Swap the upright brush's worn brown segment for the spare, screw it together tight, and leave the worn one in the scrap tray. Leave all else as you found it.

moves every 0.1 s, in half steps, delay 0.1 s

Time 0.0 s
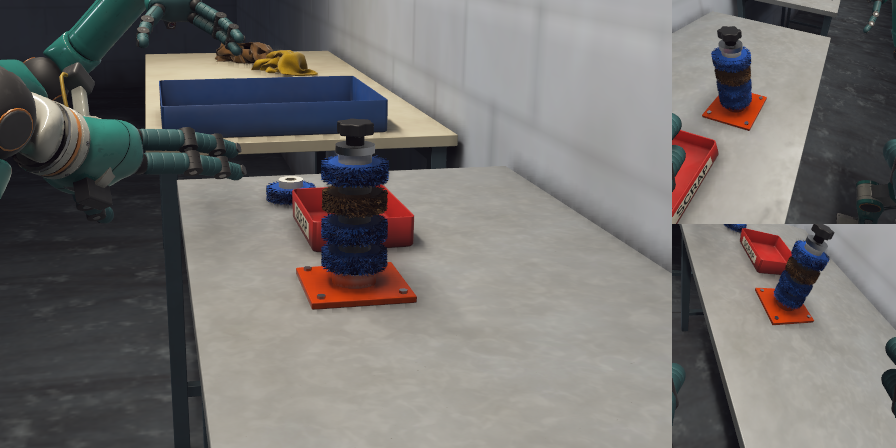C517 R458560474541545579588459478126t500425646i512574647m488574647e396598418 L444543623535546418409494458126t500575645i512426647m488426647e369567679

hold
B505500500
B518502500
B531503500
B535503500
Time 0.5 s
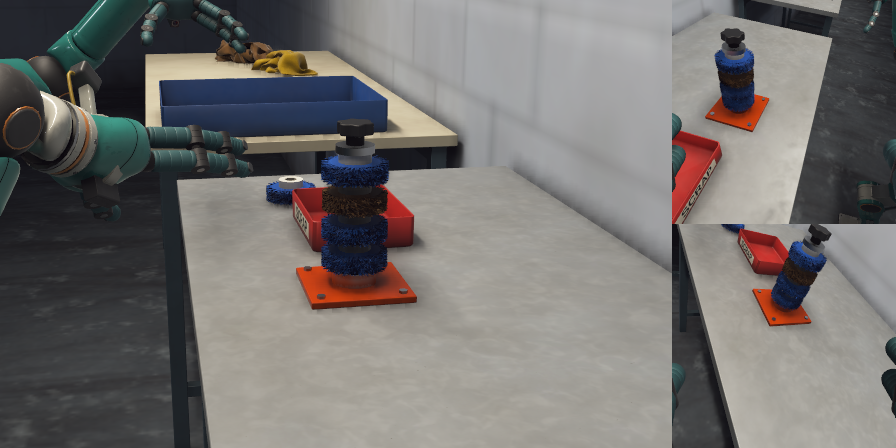C517 R461560475541544579588458477126t500425646i512574647m488574647e399598419 L447542624535546418410494458126t500575645i512426647m488426647e371567680

B528502500
B513501500
hold
hold
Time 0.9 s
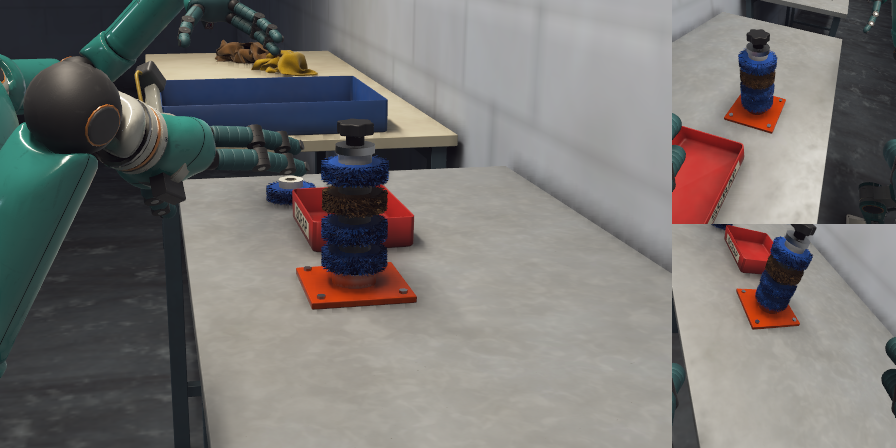C517 R472560479541545579588459478126t500425646i512574647m488574647e410598423 L458543629535546418409493458126t500575645i512426647m488426647e382567684

hold
hold
hold
hold
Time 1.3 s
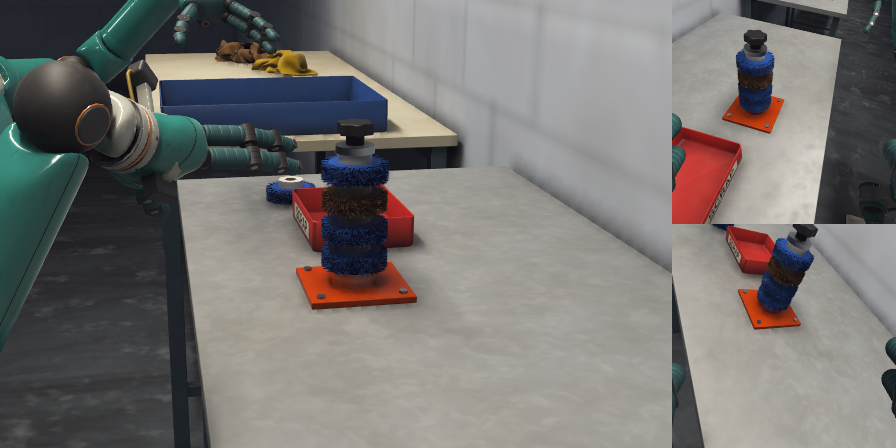C517 R471560478541545579588459478126t500425646i512574647m488574647e409598423 L457543628535546418410494458126t500575645i512426647m488426647e382567684

hold
hold
R509502505504510508500t500505500i500495500m500495500 L507504485502490501500t500495500i500505500m500505500
R517504512510522520500t500512500i500488500m500488500 L515510467506476502500t500488500i500512500m500512500
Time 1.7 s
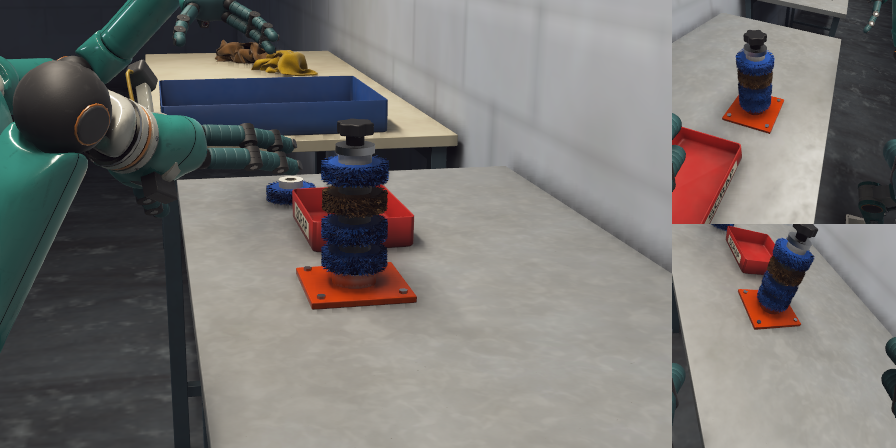C517 R471560479542545579588459477126t500425646i512574647m488574647e409598423 L457543628536546418410494457126t500575645i512426647m488426647e382567684

R531506521519538533500 L525516443511460504500t500488500i500512500m500512500
R542508526526550542500t500510499i500490499m500490499 L533522423515448507500t500493501i500501501m500501501
R548512528529556545500t500507499i500489499m500489499 L538526414514442509500t500487502i500510502m500510502
R548512528532558544500t500506500i500489500m500489500 L538526416512440508500t500501500i500503500m500503500e550440487
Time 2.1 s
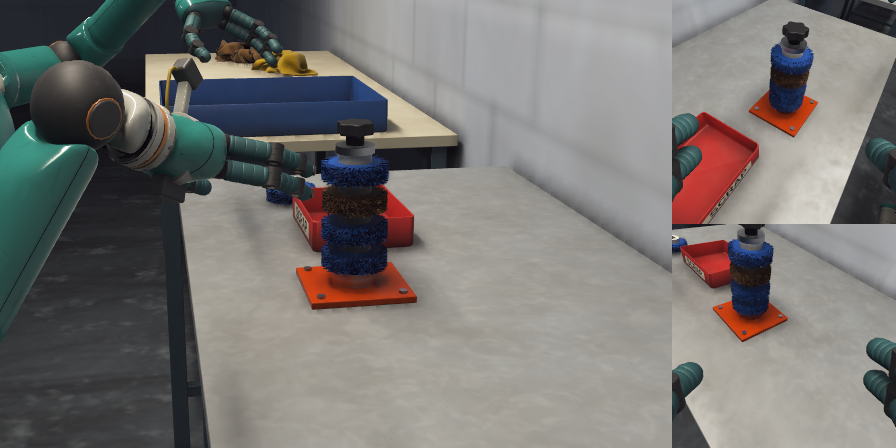C517 R479562483553546572583488446105t500438646i512560647m488560647e408596421 L463547615556554438428496431111t500563646i512435647m488435647e379560685

R549510531536560543500t500506500i500488500m500488500 L538526416511440510500t500501499i500502499m500502499e602456466
R551512531541562543500t500506500i500488500m500488500 L538524414511440512500t500503499
R553512532545564542500t500507500i500495500m500495500e534474500 L534516427508450509500t500486501i500509501m500509501
R553512532548564539500t500508500i500495500m500495500 L525510449505464504500t500500499i500500499m500500499
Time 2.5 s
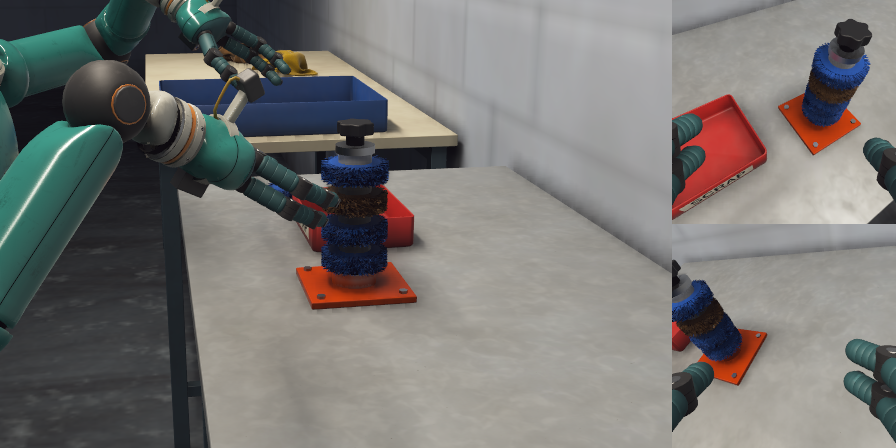C517 R488564488566547559555524420086t500445645i512548647m488548647e410590419 L470552600571562466458498409106t500562646i512439647m488439647e398550678

R552510534550564535500t500509500i500497500m500497500 L512506475503480503500t500493500i500506500m500506500
R552510534552566536500t500501500i500498500m500498500 Lt500507499i500496499m500496499
R552510534553564532500t500510500i500489499m500489499 L500500500t500504499
R552510536554564528500t500502500i500499500m500499500e577478533 Lt500505499
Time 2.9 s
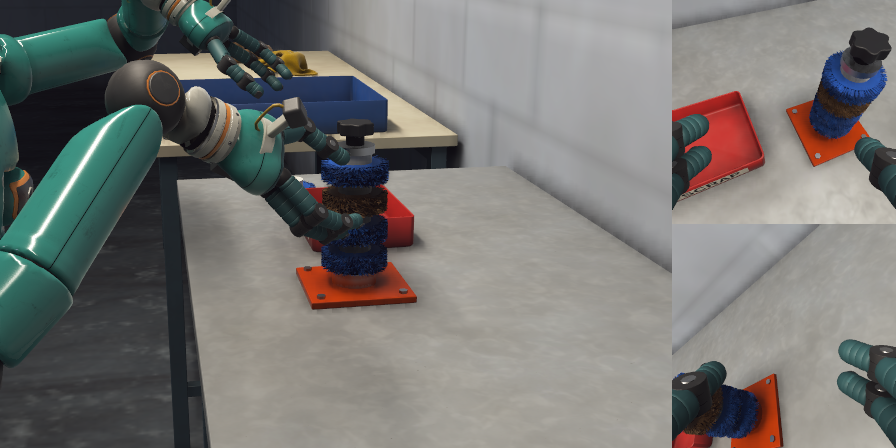C517 R502567496578548540498565424074t500452646i512543646m488543646e421584421 L474554593574564481475500403098t500557646i512443647m488443647e411546670

R549506537556564529500t500504500e588484547
R544500539557562531500e594490562
R537496541557558533500e592496574
R531492548558556534500
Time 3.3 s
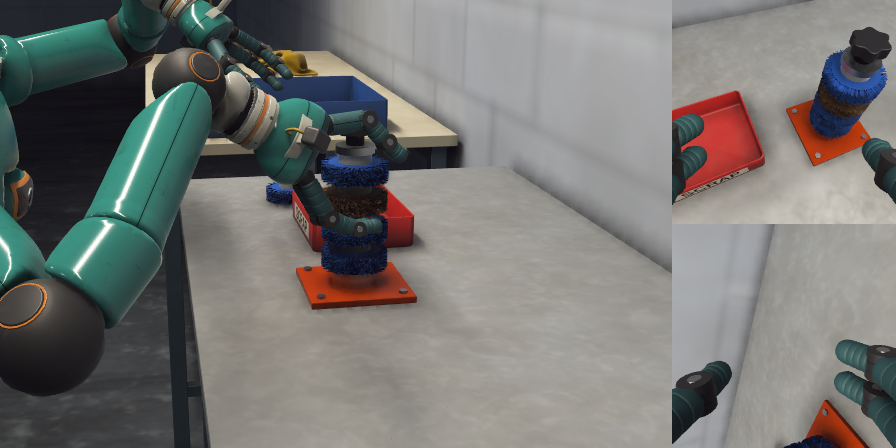C517 R512568503582553522456583467068t500457646i512542646m488542646e440580430 L474554593574564481475500403103t500561646i512440647m488440647e411546670

R523484552557552537500e578472576
R514476555555550543500e569436560
R504468558552550548500e562412556
R497460562547550555500e556404560
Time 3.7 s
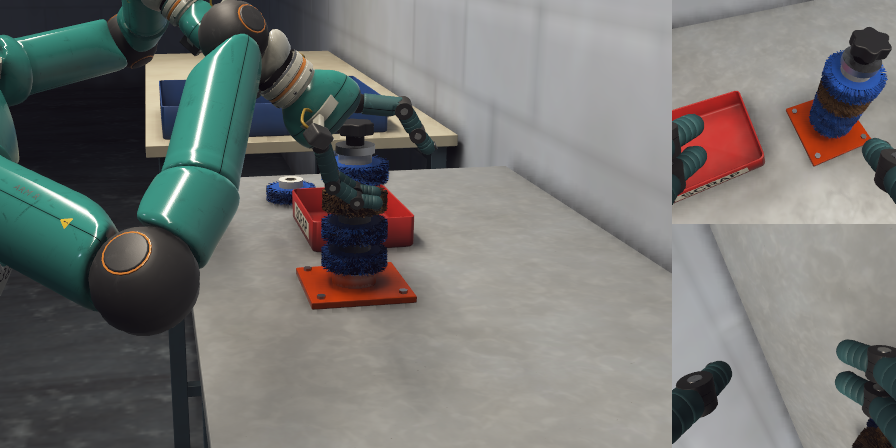C517 R516565514572567516431568523068t500457646i512542646m488542646e457574446 L474554593574564481475500403103t500561645i512440647m488440647e411546670

R490454564542550560500e549400570
R484450568535550562500e541398576
R481448572525556561500e533394586
R480448574517560558500e524392594
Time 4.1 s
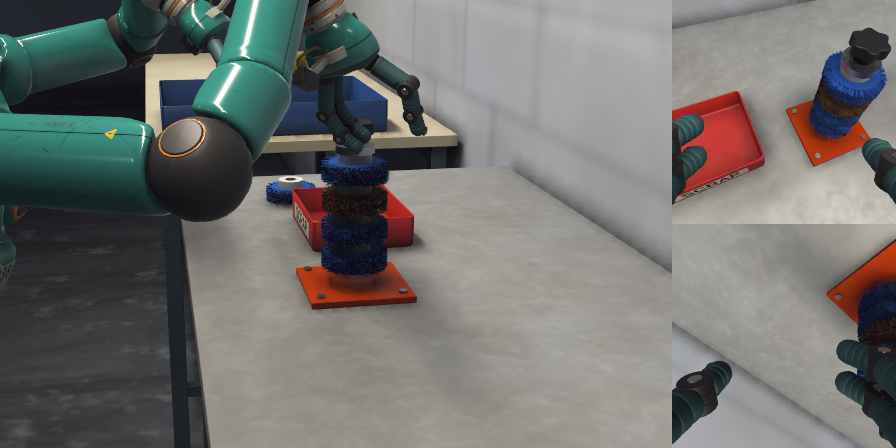C517 R513556528544588516428524565068t500457646i512542646m488542646e468553461 L474554593574564481475500403103t500561645i512440647m488440647e411546670

R480454582507564555500e513394603 Le499500502
R478468587499564550500e502404612
R476486593491558539500e492416615
R476502595491552529500e486440607
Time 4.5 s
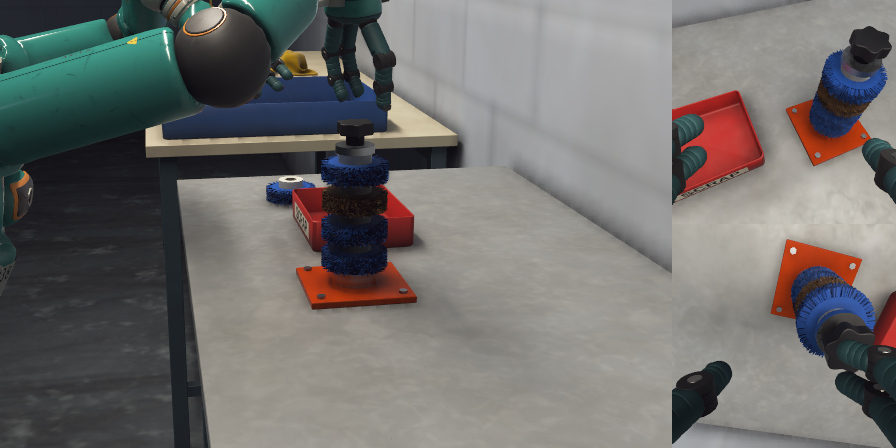C517 R508548545512599507462498592068t500457646i512542646m488542646e471531483 L474554593574564481475500403103t500561645i512440647m488440647e411546670

R479512579492540518500e485460586
R485512552494524511500e487476555
R494508525496512505500e491488529
R499504510
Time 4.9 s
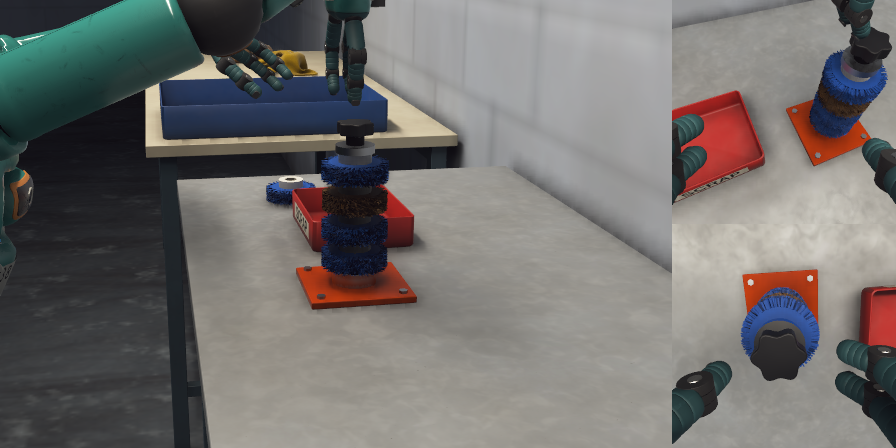C517 R504550560500600500487500599068t500457646i512542646m488542646e468521502 L474554593574564480474500403103t500561645i512440647m488440647e411546670

R499500502
hold
R501502498t500502500i500497500m500497500
R505508497t500505500i500495500m500495500
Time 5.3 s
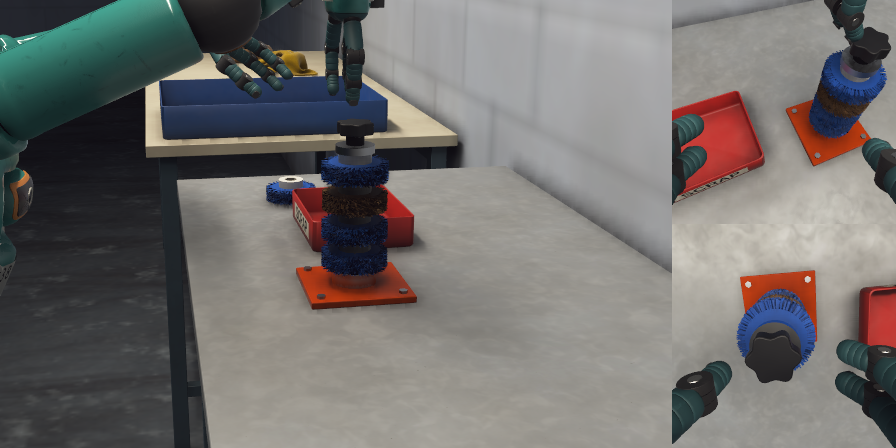C517 R503550561500600499487501599068t500457646i512542646m488542646e467520503 L474554593574564480474500403103t500561645i512440647m488440647e411546670

R511518493
R514534490t500501500i500499500m500499500e502504480
R514548488t500507499i500494500m500494500e500498473
R511544493t500502500i500498500m500498500e500500479
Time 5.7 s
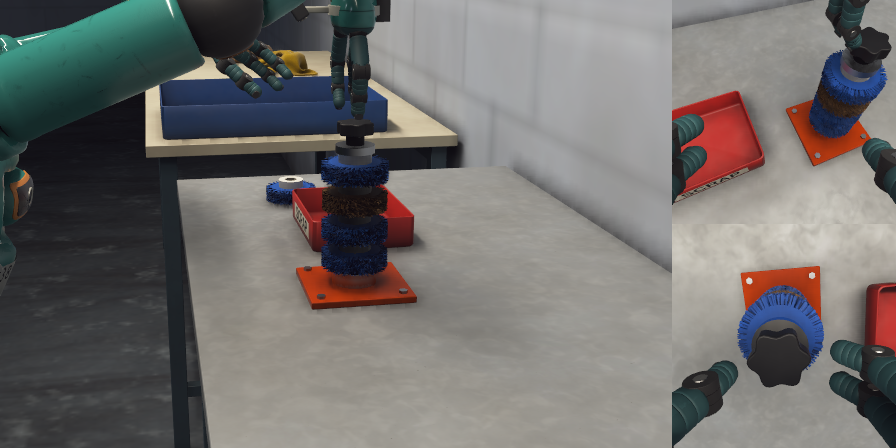C517 R506555559500600499488501599061t500461646i512538646m488538646e468521501 L474554593574564480474500403103t500561645i512440647m488440647e411546670

R503534497t500508499i500494499m500494499
R500520500502500501500t500499500i500501500m500501500
Ri500501500m500501500
hold
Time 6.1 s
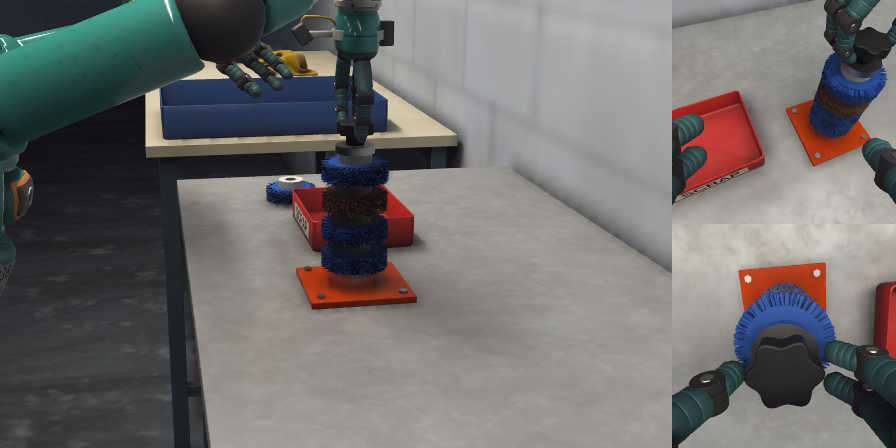C517 R507561558500600500487500599052t500465645i512534646m488534646e469522498 L474554593574564480474500403103t500561645i512440647m488440647e411546670

hold
Rt500502500i500498500m500498500
Rt500511500i500489500m500489500
Rt500512500i500488500m500488500
Rt500502500i500499500m500499500
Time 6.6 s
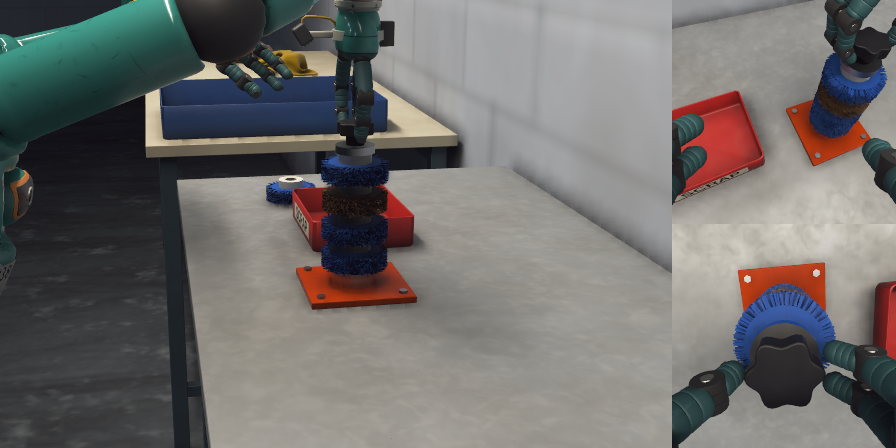C517 R507561558500600500487500599051t500466645i512533646m488533646e469522498 L474554593574564480474500403103t500561645i512440647m488440647e411546670

Rt500506498i500497499m500498499
Rt500515495i500490497m500492497
R499500502500498500500t500523492i500483495m500484495
R499500502500484500500m500486496
R499498502500464500500t500524492i500482495m500484496
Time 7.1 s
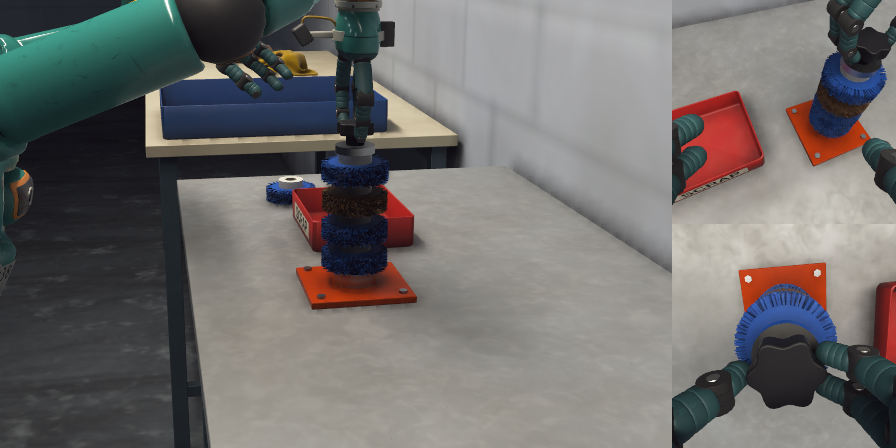C517 R507561558500600500487500599040t500470645i512528646m488527645e469522498 L474554593574564480474500403103t500561645i512440647m488440647e411546670

R499498502500436500500
R497498501500410500500
R497498501500396500500
R497498501500392500500
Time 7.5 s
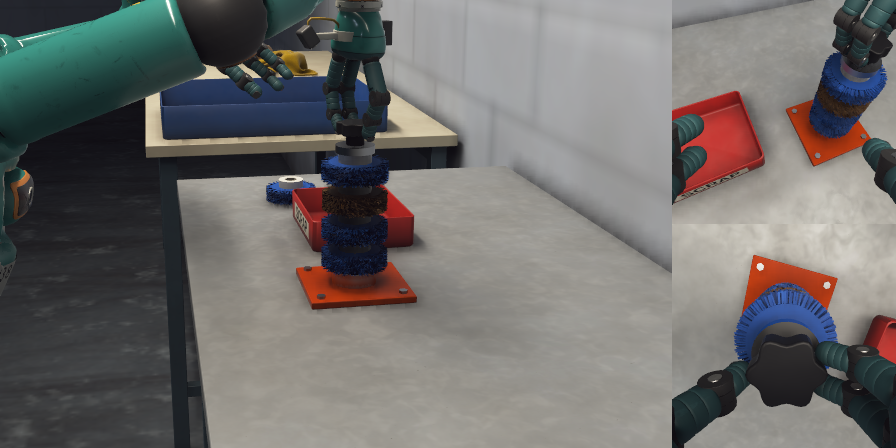C517 R507561558500600500455500589039t500472644i512528646m488526645e469523498 L474554593574564480474500403103t500561645i512440647m488440647e411546670

R498496499500392500500
R498496499500396500500
R499496497500394500500e496488499
R499496497500394500500
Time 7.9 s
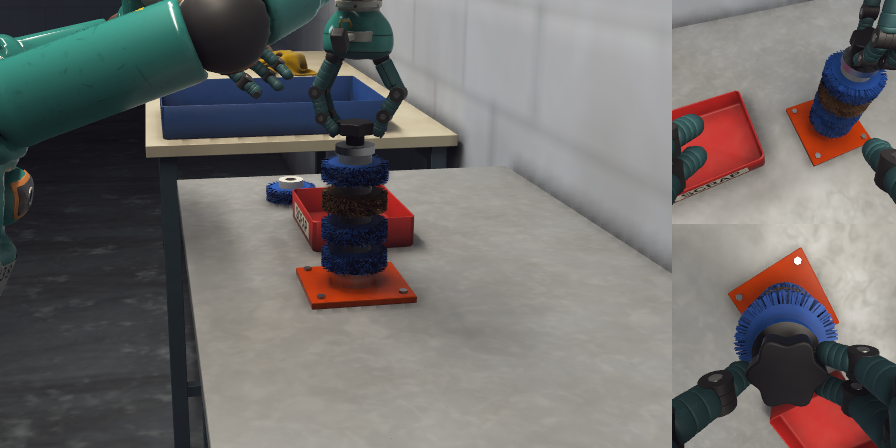C517 R507561559500600500403500523039t500472644i512528646m488526646e470525498 L474554593574564480474500403103t500561645i512440647m488440647e411546670

R499496496500394500500
R501496496500394500500
R502496494500396500500
R502496494500396500500e498492499
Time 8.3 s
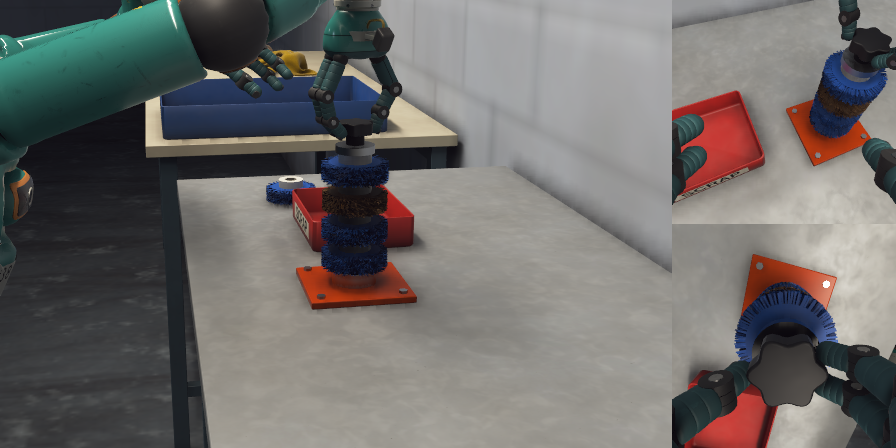C517 R507561559500600500415500447039t500472644i512529646m488526646e470525498 L474554593574564480474500403103t500561645i512440647m488440647e411546670

R504496495500394500500e494484498
R504496495500394500500
R506494496501396498500
R508494496501396498500
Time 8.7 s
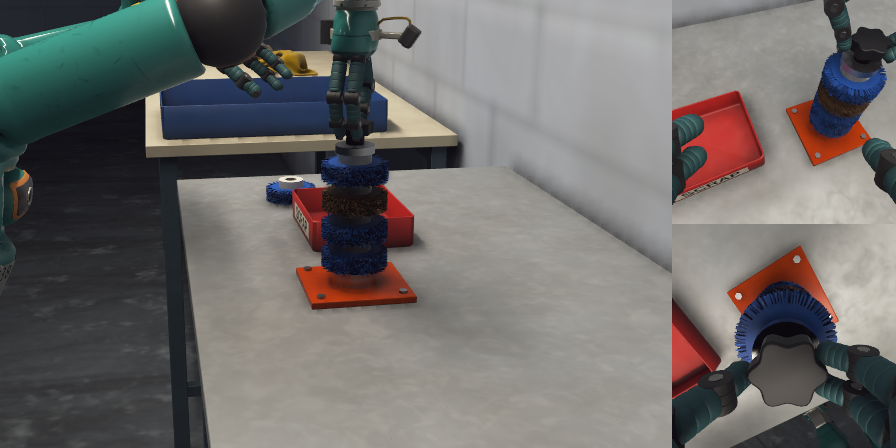C517 R506561559499600500477500403039t500472644i512529646m488526646e469524498 L473554593574564480474500403103t500561645i512440647m488440647e411546670

R508494496501396498500
R508494496500396500500e494488498
R509494499502396501500
R509494499503396499500
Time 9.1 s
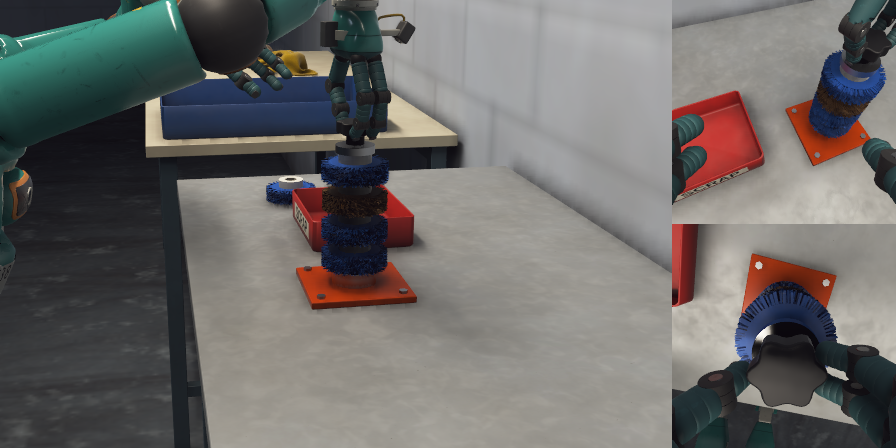C517 R506561559500600500543500410039t500472645i512528646m488526646e469524498 L473554593574564480474500403103t500561645i512440647m488440647e411546670

R508494501503396499500
R508494501501394498500
R508494502500394500500e496492505
R507494504502394501500e492482504
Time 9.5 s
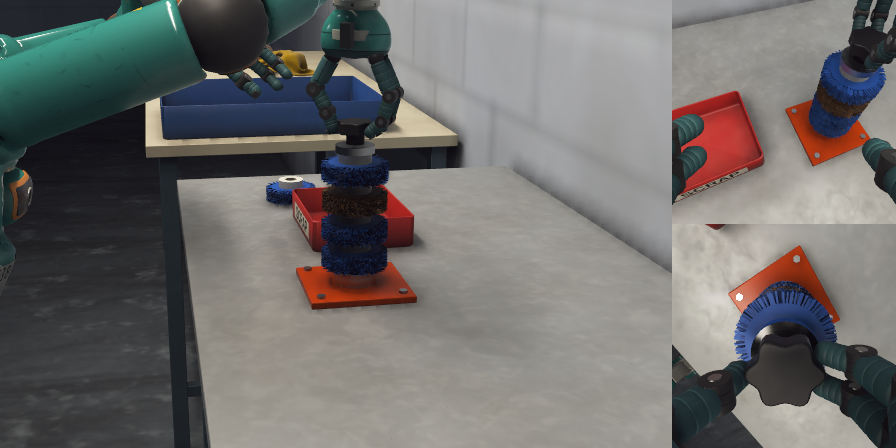C517 R506561558500600500597500475039t500471645i512527646m488525646e470525498 L473554593574564480474500403103t500561645i512440647m488440647e411546670

R505494504502394501500e495488503
R505492504503398499500
R504492506503428499500
hold
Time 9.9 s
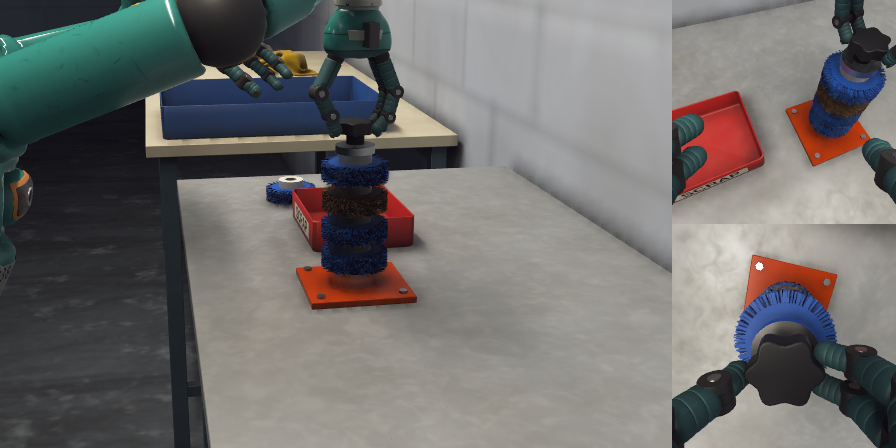C517 R507561558500600499587501550039t500470645i512527646m488525646e469524498 L474553593574564480474500403103t500561645i512440647m488440647e411546670

R503494505
R503494505500500500500
hold
hold
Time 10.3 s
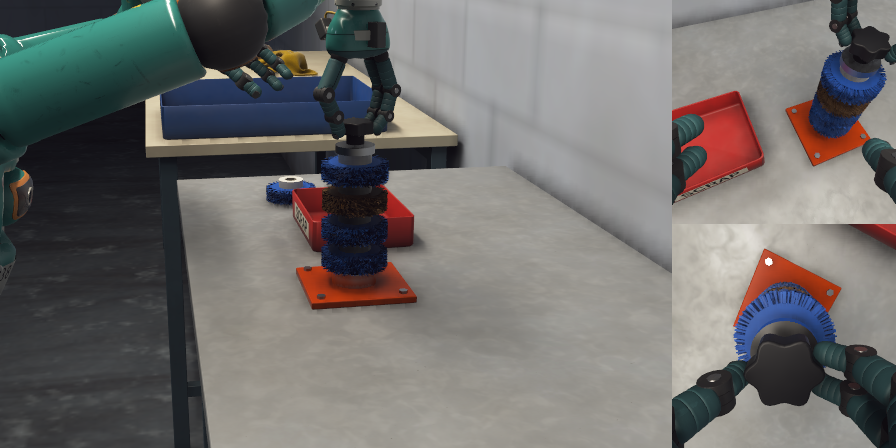C517 R507561558499600500579501561039t500470645i512527646m488525646e469524498 L474554593574564480474500403103t500561645i512440647m488440647e411546670

R499500502500500500500
hold
hold
hold
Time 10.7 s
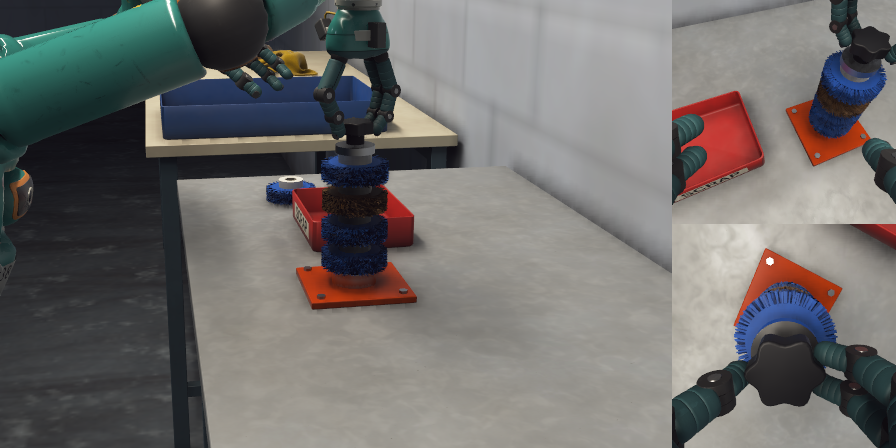C517 R507561558499600499579501562038t500471645i512527646m488525646e469524498 L474554593574564480474500403103t500561645i512440647m488440647e411546670

R500500500500500500500
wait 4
R501496503500504500500t500513497i500490498m500492498
R503494505501506498500t500501500i500499500m500499500
R503492505503508499500t500499500i500501500m500501500
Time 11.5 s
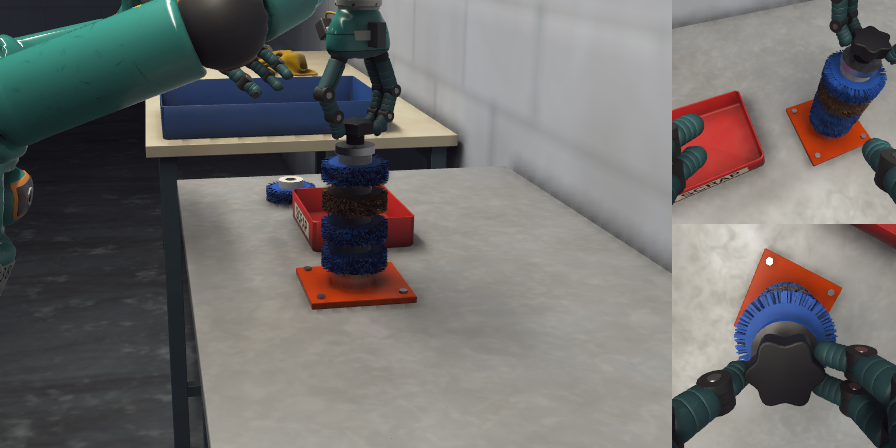C517 R507561558499600499580501560039t500470645i512527646m488525646e469524498 L474554593574564480474500403103t500561645i512440647m488440647e411546670

R501494504502514501500t500498500i500503500m500503500
R499496502500548500500t500498499i500504500m500504500
R499498502498586499500t500497499i500506500m500508500
R500500500498606499500t500497499
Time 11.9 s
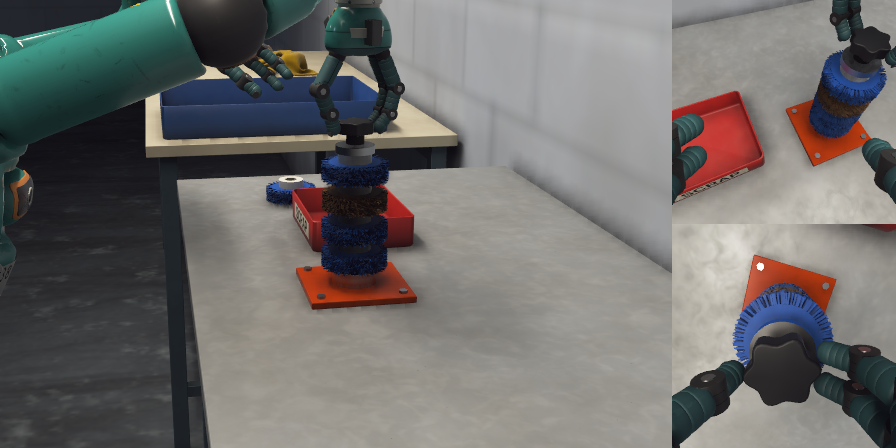C517 R507560558500600500592500538046t500466645i512530646m488528646e469523498 L474554593574564480474500403103t500561645i512440647m488440647e411546670

R500502500500608500500t500498500i500504500m500506500
R500500500501608498500
R500500500501606498500m500502501
R500500500500608500500e494486498
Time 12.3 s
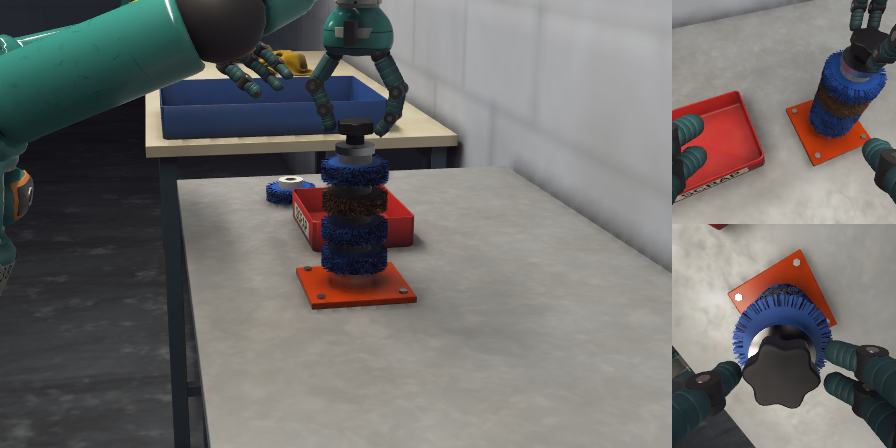C517 R507560559500600500592500461054t500463645i512534646m488534646e469522498 L474554593574564480474500403103t500561645i512440647m488440647e411546670

R500502500500610500500
R500500500498608499500
R501500498498608499500
R500500500500610500500
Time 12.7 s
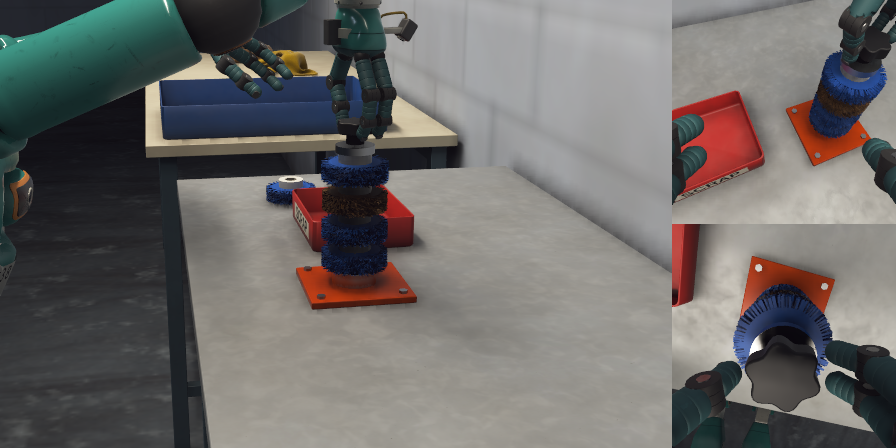C517 R507560559500600500536500407055t500463645i512535646m488535647e468520498 L474554593574564480474500403103t500561645i512440647m488440647e411546670

R500502500500608500500
R500500500500608500500
R500500500498608499500
R500500500498610499500e493486502
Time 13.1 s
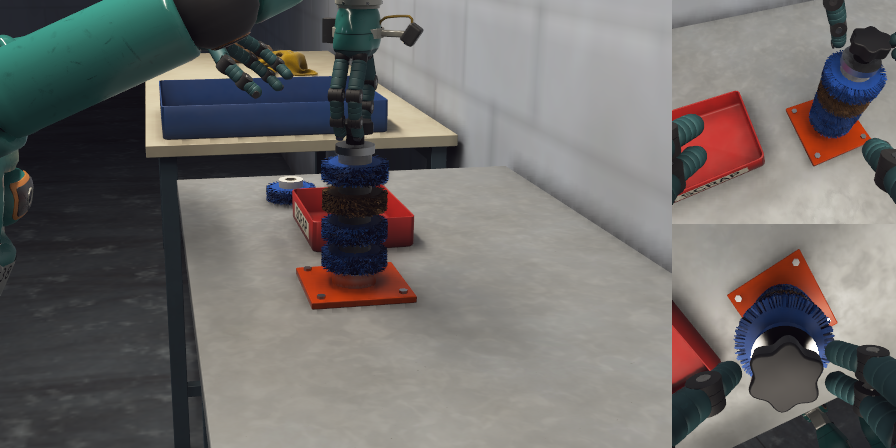C517 R507560559500600500468500405055t500463645i512535646m488535647e467519498 L474554593574564480474500403103t500561645i512440647m488440647e411546670

R500502500499608497500
R500500500501608498500
R501502498500608500500
R501500498500608500500
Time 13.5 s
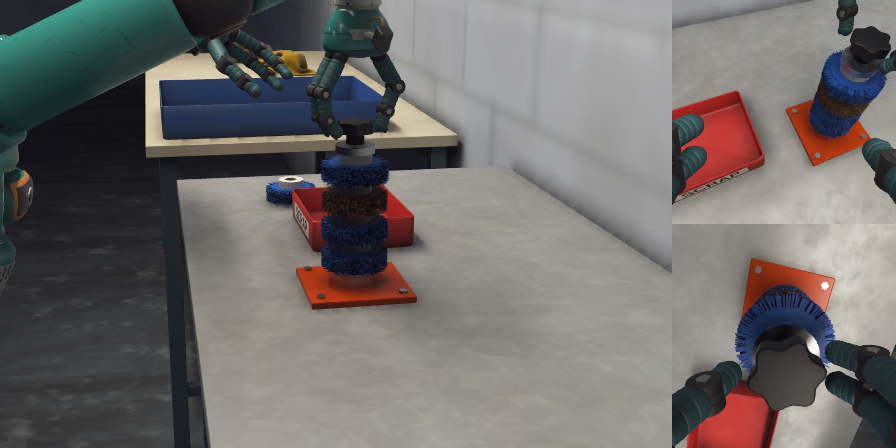C517 R507561558500600500406500466055t500463645i512535646m488535647e466516498 L474554593574564480474500403103t500561645i512440647m488440647e411546670

R500500500498610499500e492486504
R500500500498608499500
R499502502500608500500
R500502500500608500500
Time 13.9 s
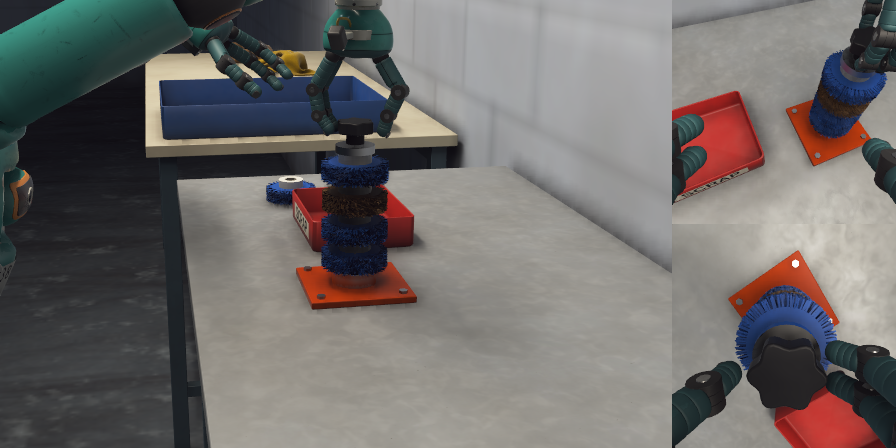C517 R507561558500600500410500544055t500463645i512535646m488535647e465514499 L474554593574564480474500403103t500561645i512440647m488440647e411546670

R500502500498610499500
R500500500498610499500e490482505
R500500500501600498500
R500500500501562498500
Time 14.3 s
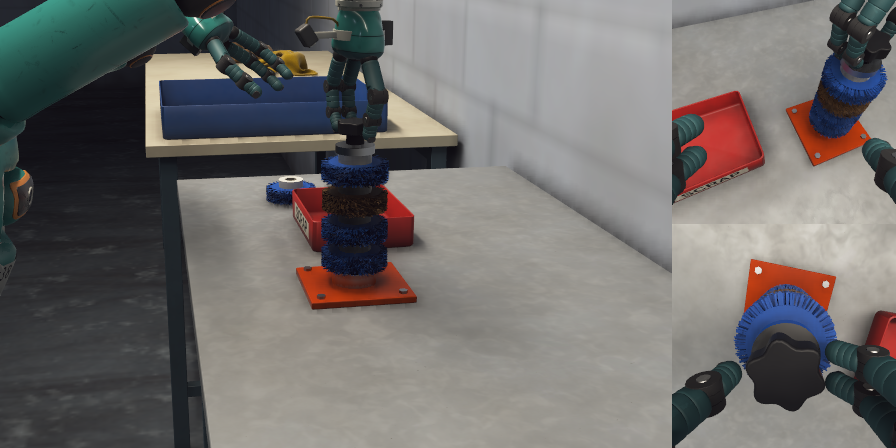C517 R507561559500600500469500595055t500463645i512535646m488535647e463511499 L474554593574564480474500403103t500561645i512440647m488440647e411546670

R501502498500524500500
R500500500
hold
Rt500504501i500496501m500495500
Rt500511501i500489501m500488500
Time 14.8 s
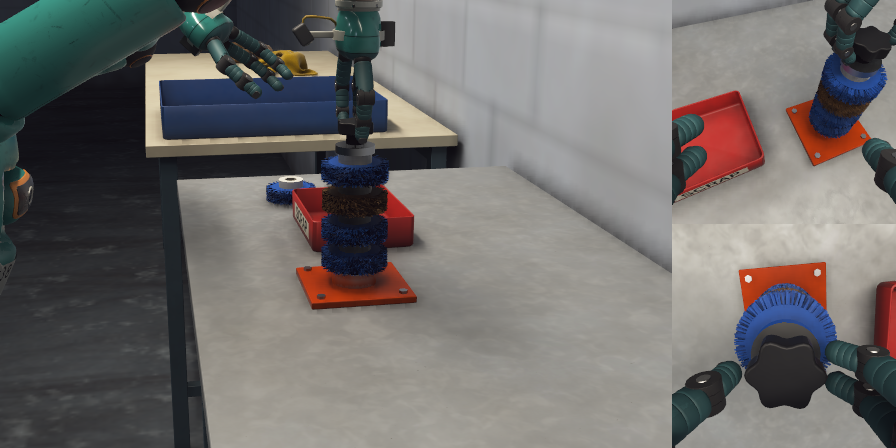C517 R507561558500600500487500599055t500463645i512535646m488535647e463510499 L474554593574564480474500403103t500561645i512440647m488440647e410546670

Rt500512500i500489500
Rt500503499i500497499m500497499
Rt500506497i500495498m500496498
Rt500512496i500491497m500492497
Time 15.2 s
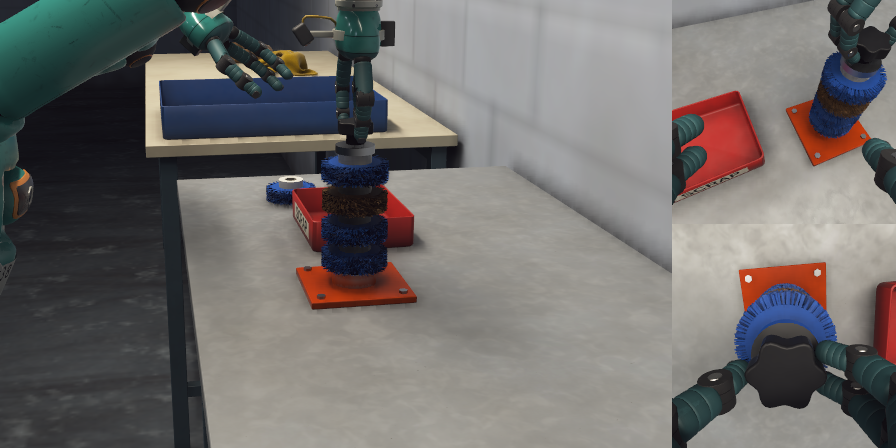C517 R507561558500600500487500599041t500470646i512529647m488528647e463510499 L474554593574564480474500403103t500561645i512440647m488440647e410546670

R500498500500494500500t500514496i500489497m500490497
R499498502500456500500t500514497m500490498
R499498502500414500500i500489498
R500496500500394500500
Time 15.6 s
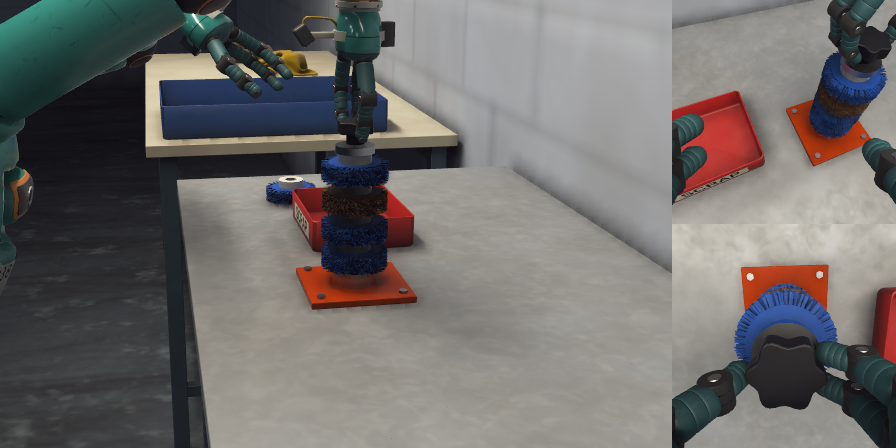C517 R507561558500600500474500597040t500471645i512528646m488527646e463510499 L474554593574564480474500403103t500561645i512440647m488440647e411546670

R498496499501390503500t500514496
R498496499501390503500
R498496499500392500500e503506499
R498496499500390500500
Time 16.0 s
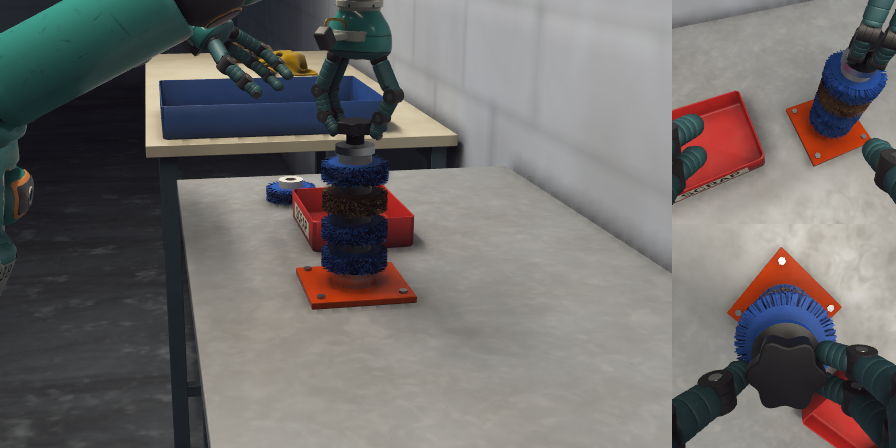C517 R507561559500600500413500550039t500471645i512528647m488527646e465514499 L474554593574564480474500403103t500561645i512440647m488440647e410546670

R499496497500390500500
R499496497502390501500
R499496496502390501500
R501494496500392500500
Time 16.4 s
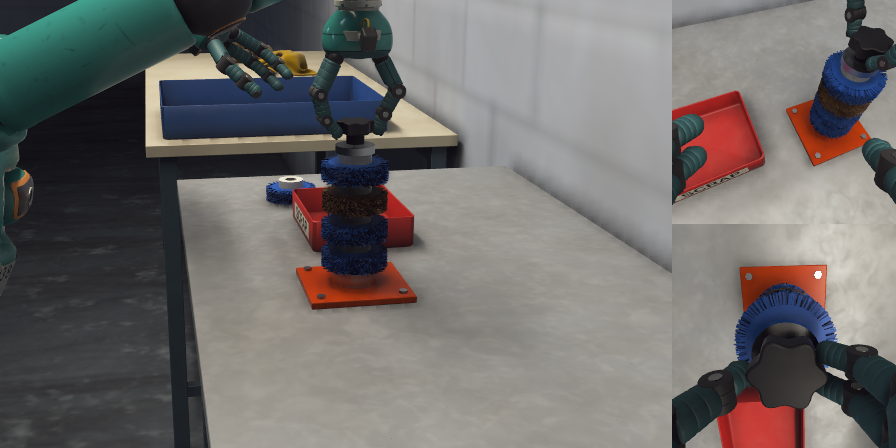C517 R507561559500600500404500472039t500471645i512528647m488527646e466516498 L474554593574564480474500403103t500561645i512440647m488440647e411546670

R501494496500392500500e502504501
R502494494500390500500
R504494495500390500500
R504494495500392500500
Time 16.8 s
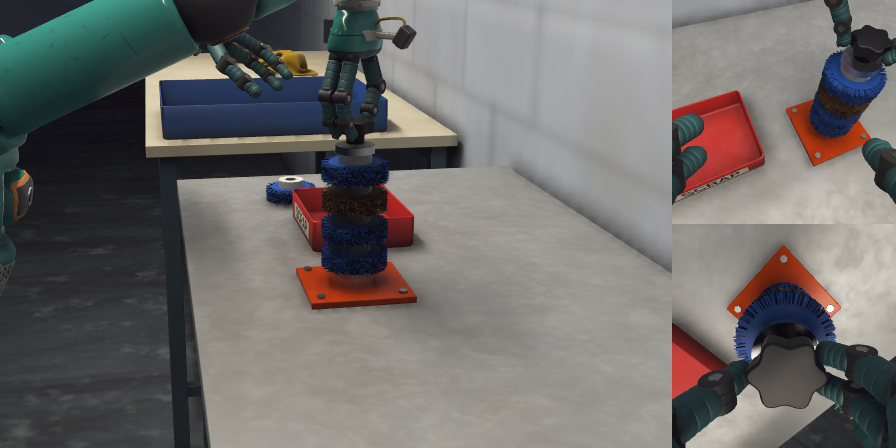C517 R506561559500600500454500411040t500471645i512528647m488527647e467518498 L474554593574564480474500403103t500561645i512440647m488440647e411546670

R506494496500392500500
R506494496502392501500
R507492498503392499500
R507492498503392499500e501500503
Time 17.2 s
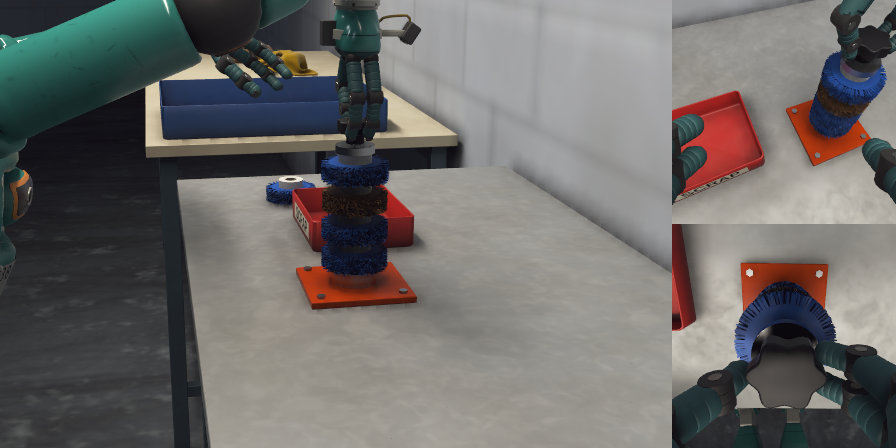C517 R506561559499600500532500405040t500471645i512528647m488527647e468521498 L473554593574564480474500403103t500561645i512440647m488440647e411546670

R506492500501392498500e499496504
R506492500501392498500
R506492502502390501500
R506492502502390501500
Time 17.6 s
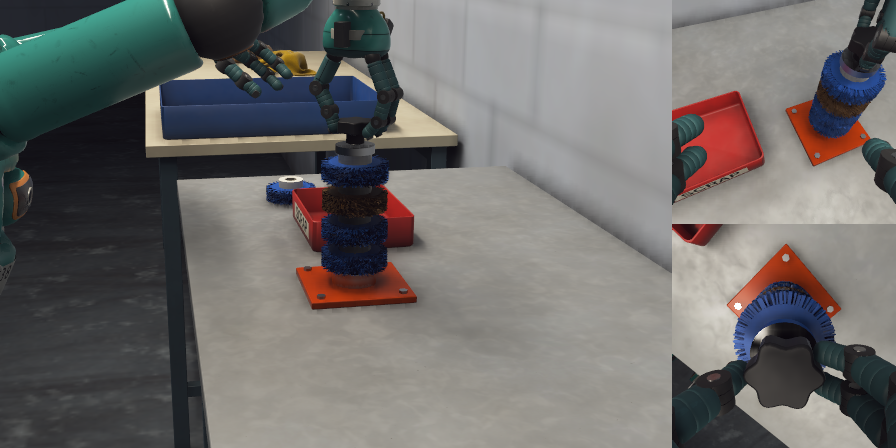C517 R506561558500600500590500457040t500470645i512527647m488526647e468522498 L474553593574564480474500403103t500561645i512440647m488440647e411546670

R504492501503392499500
R503492503503390499500
R503490503502398501500
R503490503500434500500
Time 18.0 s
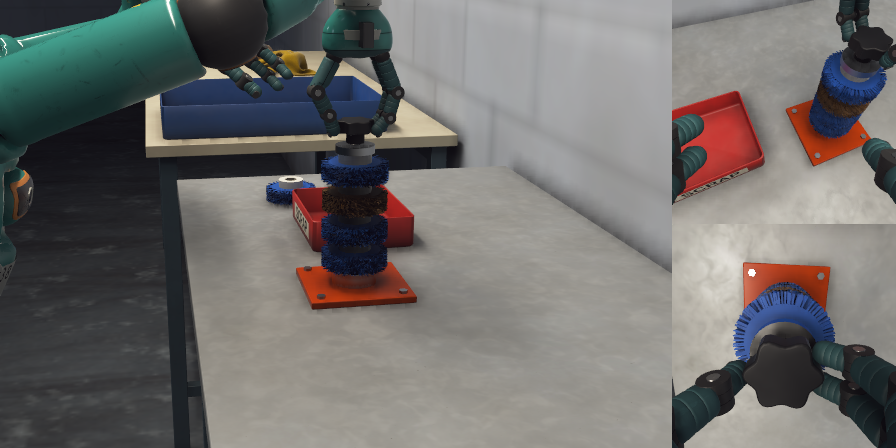C517 R507561558500600500597500525040t500469645i512526647m488525647e469524498 L474554593574564480474500403103t500561645i512440647m488440647e411546670

hold
R501492503
hold
R500500500500500500500
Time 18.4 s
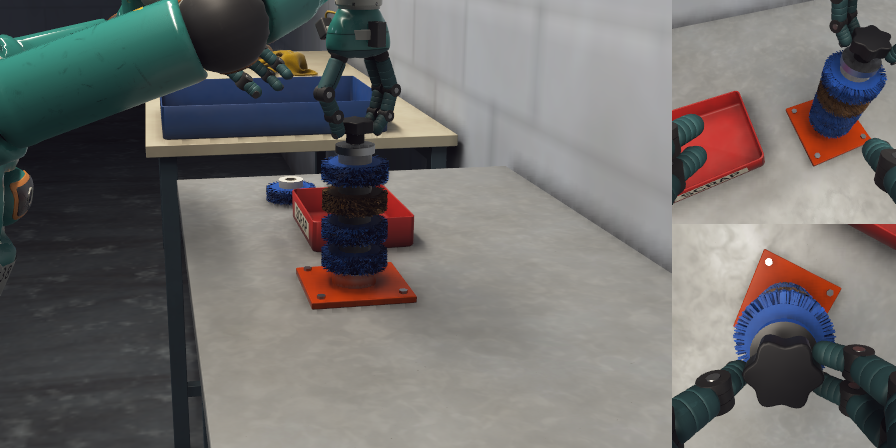C517 R507561558499600500579501561040t500469645i512526647m488525646e470525498 L474554593574564480474500403103t500561645i512440647m488440647e411546670

hold
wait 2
R501494503500502500500t500513497i500492498m500494498
R501490503501506498500t500506499i500497499m500497499
R501490503501506498500t500499500i500501500m500501500
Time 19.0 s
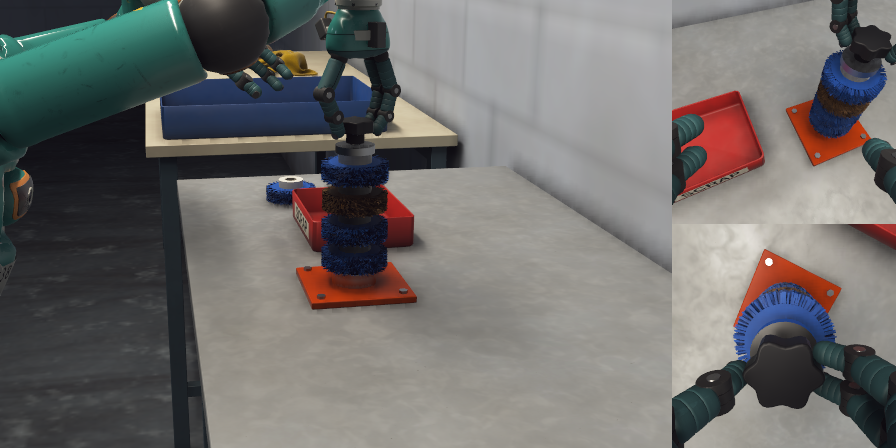C517 R507561558499600500580501561040t500470645i512527647m488525646e470525498 L474554593574564480474500403103t500561645i512440647m488440647e411546670

R501492503500512500500t500499500i500502500m500502500
R501494503500548500500t500498499i500503500m500504500
R499500502500586500500t500497499i500505500m500505500
R499502502500604500500t500496499i500507500m500508500
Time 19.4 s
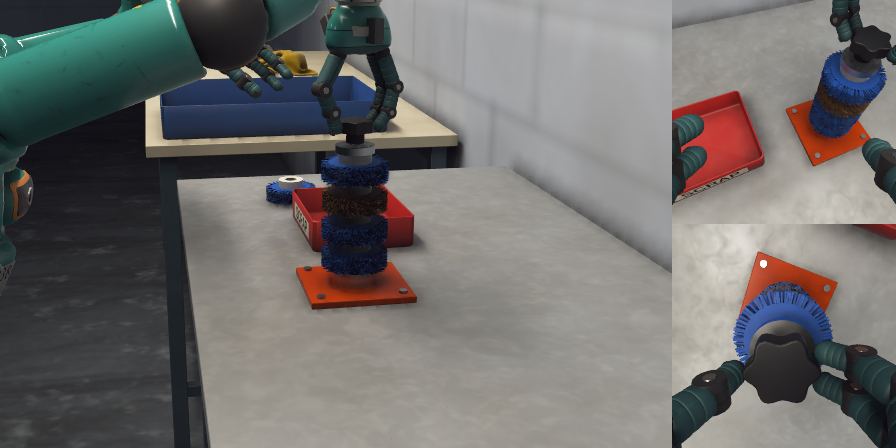C517 R507560558500600500589500546045t500466646i512528647m488527647e469524499 L474554593574564480474500403103t500561645i512440647m488440647e411546670

R500502500500608500500t500496500
R500500500500608500500t500499500
R500500500498610499500
R500500500498608499500t500502500
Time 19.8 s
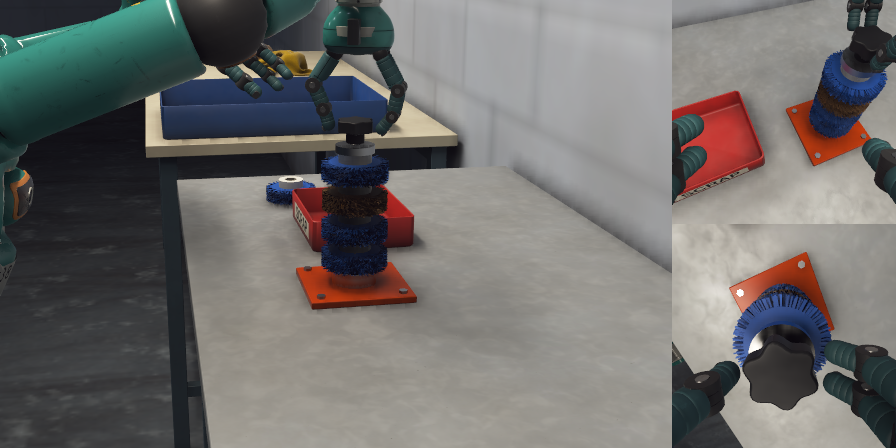C517 R507560559500600500596500471055t500462645i512534647m488534646e469523498 L474554593574564480474500403103t500561645i512440647m488440647e411546670

R500500500501608498500e496488494
R500502500501608498500
R499502497500608500500
R500500500500608500500
